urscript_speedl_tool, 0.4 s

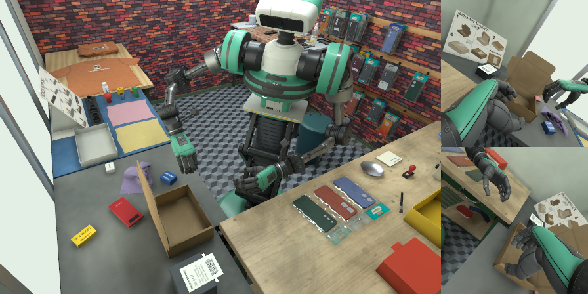R -112 693 736, 1 100 0, 55 0 -84, 42, tips 15 18 125, 21 75 125, 4 76 125, -12 76 122, -28 79 109. L 83 696 678, -88 34 32, 37 9 92, 48, tips 15 -15 124, 21 -78 125, 4 -79 125, -12 -79 122, -27 -81 109. Base. Camera 869, 1 63 77, 100 -2 0

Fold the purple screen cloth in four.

speedl(in_tool([0.019, 0.040, 0.023, -0.01, -0.01, -0.18]), a=5) # right
rq_move(143) # right
set_thumb([0.000, 0.000, 0.000]) # right
set_index([0.000, 0.000, 0.000]) # right
set_middle([0.000, 0.000, 0.000]) # right
set_ring([0.000, 0.000, 0.000]) # right
set_little([0.000, 0.000, 0.000]) # right
speedl(in_tool([-0.028, 0.042, 0.018, 0.03, 0.16, -0.01]), a=5) # left
rq_move(127) # left
set_thumb([0.000, 0.000, 0.000]) # left
set_index([0.000, 0.000, 0.000]) # left
set_middle([0.000, 0.000, 0.000]) # left
set_ring([0.000, 0.000, 0.000]) # left
set_little([0.000, 0.000, 0.000]) # left
set_base([0.000, 0.000, 0.000])
